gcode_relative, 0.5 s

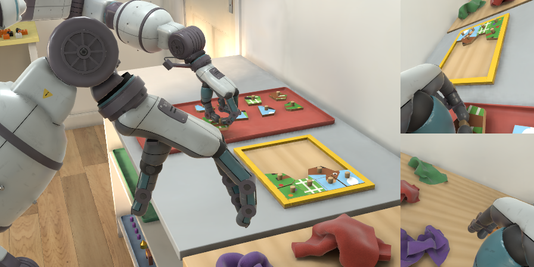R 681 -397 263, 0 0 -100, 100 0 0, 119, tips 21 -14 152, 30 130 154, 6 130 155. L 651 409 43, 3 -1 -100, -89 45 -3, 0, tips 24 -44 133, 27 -71 135, 9 -54 83. Base. Camera 787 -1026 654, -13 90 -41, 99 12 -4

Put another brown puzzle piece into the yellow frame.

T2 G91 G1 X5.3 Y-6.7 Z4.3 A0.0 B0.0 C0.5 S0.0
T2 M100 (middle) 0.0 -2.1 -2.7
